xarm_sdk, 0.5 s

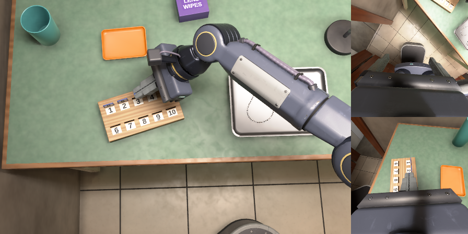R 712 -98 80, 24 68 -70, 94 -33 0, 1. L 434 104 352, 0 0 -100, 0 -100 0, 110. Camera 504 -31 843, 15 -12 -98, -61 -79 0
right.set_servo_cartesian([712.4, -98.0, 79.7, 179.8, -45.9, 70.6])
right.set_gripper_position(7)
left.set_servo_cartesian([434.0, 103.7, 352.3, -180.0, 0.1, 0.0])
left.set_gripper_position(850)

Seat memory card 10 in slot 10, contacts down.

right.set_servo_cartesian([657.9, -135.5, 79.2, 179.9, -46.0, 70.4])
right.set_gripper_position(3)
left.set_servo_cartesian([433.8, 103.3, 352.4, -180.0, 0.1, 0.0])
